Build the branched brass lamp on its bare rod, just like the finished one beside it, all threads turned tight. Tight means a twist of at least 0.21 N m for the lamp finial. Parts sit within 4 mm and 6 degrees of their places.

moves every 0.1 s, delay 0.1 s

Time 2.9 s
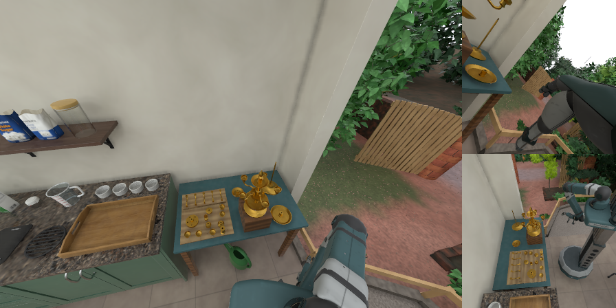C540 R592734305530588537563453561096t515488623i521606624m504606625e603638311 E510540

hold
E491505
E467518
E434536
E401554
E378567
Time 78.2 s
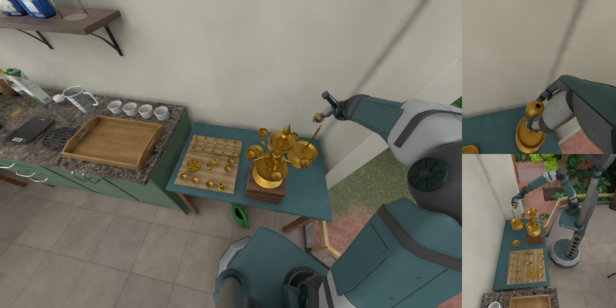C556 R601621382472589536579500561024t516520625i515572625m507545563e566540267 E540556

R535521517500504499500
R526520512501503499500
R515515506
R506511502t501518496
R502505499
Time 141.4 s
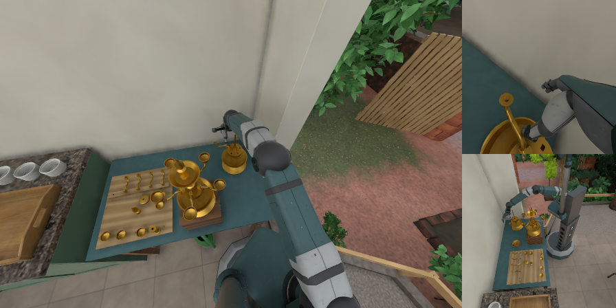C556 R490679397498597478481522596096t515506623i522619618m504622622e526587304 E540556

Rt501497501
hold
Rt502497501
Rt502496501
Rt503496500
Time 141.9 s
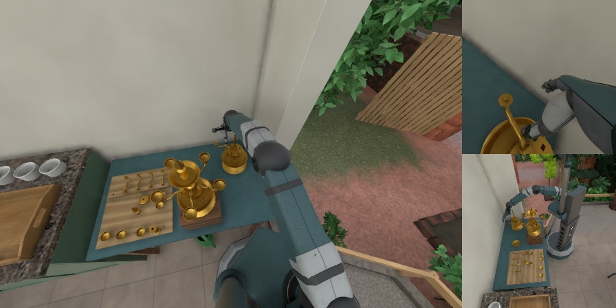C556 R490679397498597478481522596096t515505625i522619618m504622622e526587304 E540556

Rt502496500
Rt500497499
Rt498498499
hold
Rt498498499
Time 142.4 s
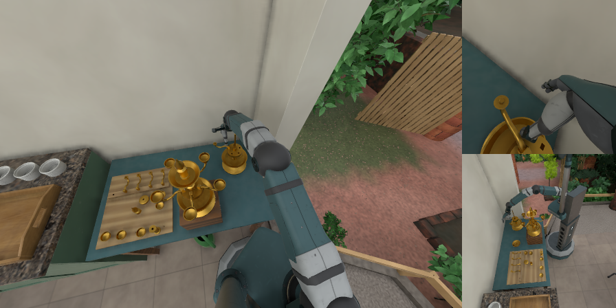C556 R490679397498597478481522596096t515502624i522619618m504622622e526587304 E540556

Rt498498499
R501496501
R501491502t498499500
R501483503t500499500
R501473505t505500500
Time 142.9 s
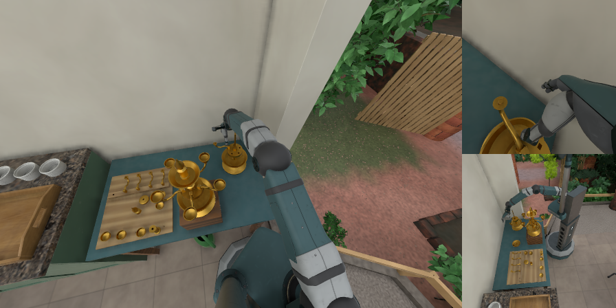C556 R491675398498597478482522596096t513500624i522619618m504622622e526586304 E540556

R498462503t506500500
R493454497500498500500t505500500
R488448491500496499500
R485445487500495499500
R484444485500494499500t501500500
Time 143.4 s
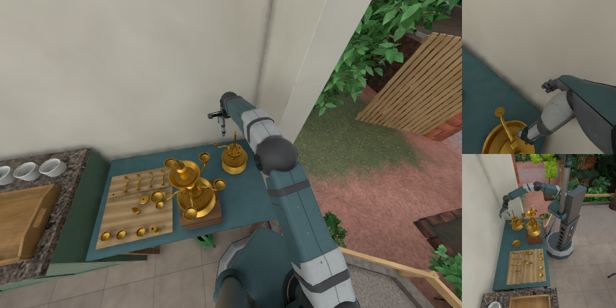C556 R486650396500598478477521595096t519500623i522619618m504622622e525575299 E540556

R484445484499494498500
R483446484499494498500
R483447484500494499500
R486453486500495499500
R488460488500496499500
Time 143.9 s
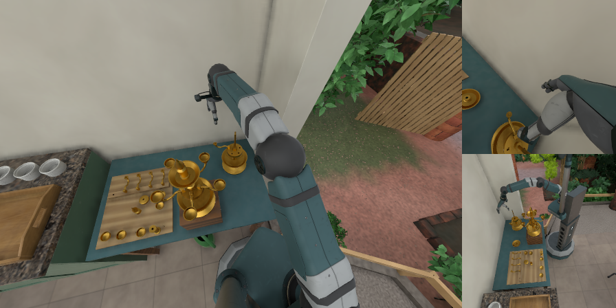C556 R479624388504598478468522592096t520500623i522619618m504622622e524566293 E540556

R491472492500497499500
R494483495500498499500
R497491497
hold
R499500499500500500500
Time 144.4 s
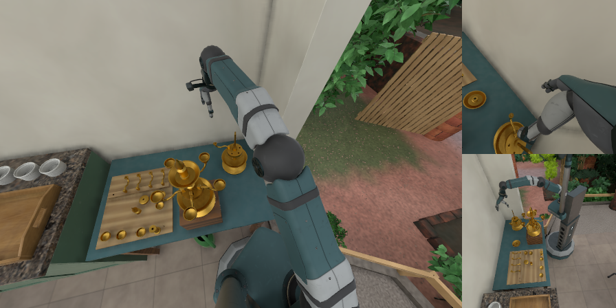C556 R475612385506597478464522591096t520500623i522619618m504622622e522565291 E540556

hold
hold
B498500497
B492500490
B483500480
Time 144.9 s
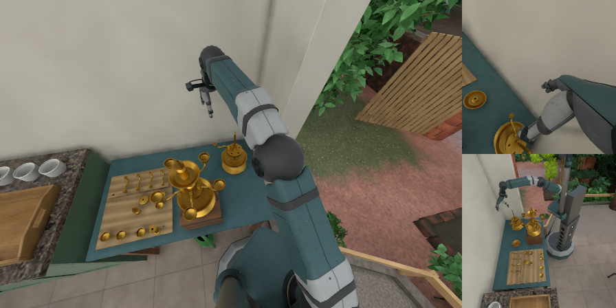C556 R475613385506597478464522591096t520500623i522619618m504622622e522565291 E540556

R500499499 B475501471
B467501461
R501499500 B460502454
R501500500 B454502446
B449503439
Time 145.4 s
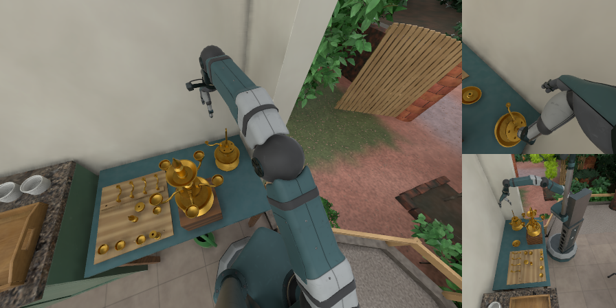C556 R475612385506597478464522591096t520500623i522619618m504622622e522565291 E540556

B444503433
B439504428
R500499499 B436504424
B434505421
B433505421
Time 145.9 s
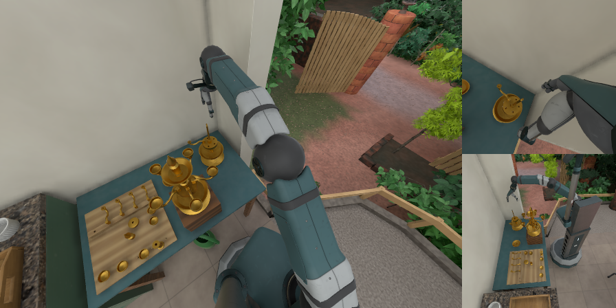C556 R476612385506597478464522591096t520500623i522619618m504622622e522565291 E540556

B434505422
B435505423
B437505425
B440505429
B444504435
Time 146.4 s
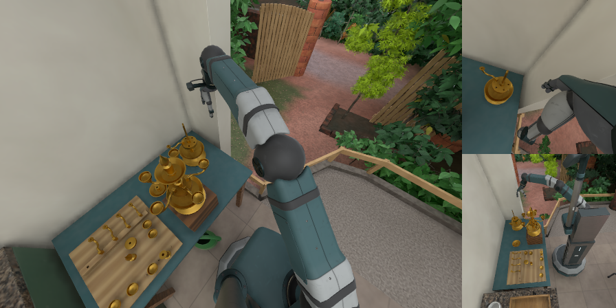C556 R476612385506597478464522591096t520500623i522619618m504622622e522565291 E540556

B449504441
B455503448
B461502456
R500501501 B469502465
R499500500 B477502472
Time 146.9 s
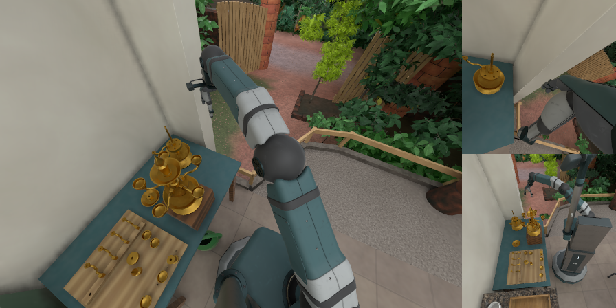C556 R476612385506597478464522591096t520500623i522619618m504622622e522565292 E540556

B484501482
R500500500 B492501493
B497501502
B496501512
B490501523
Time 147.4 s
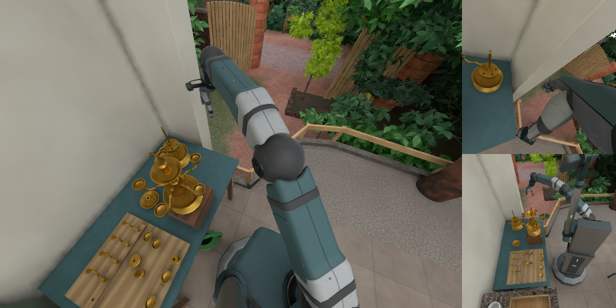C556 R475612385506597478464522591096t520500623i522619618m504622622e522565291 E540556

R498499498 B485501537
B480500552
R498500499 B477500564
B474499572
B471498580
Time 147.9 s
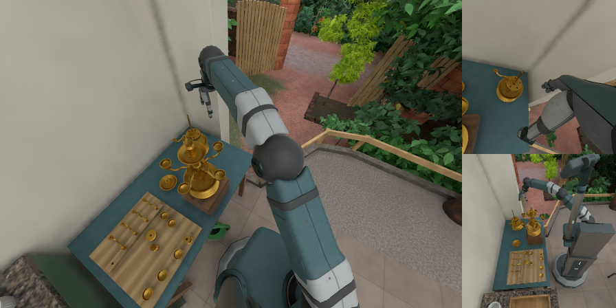C556 R474612385506597478464522591096t520500623i522619618m504622622e524565292 E540556

R499499499 B469498585
B469498587
B469497586
B469497584
B471497578
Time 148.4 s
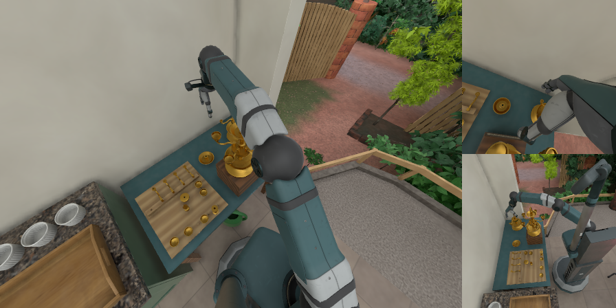C556 R474612385506597478464522591096t520500623i522619618m504622622e525565293 E540556

B473497571
R502500500 B477498562
B480498550
B485498539
R501500500 B489499526
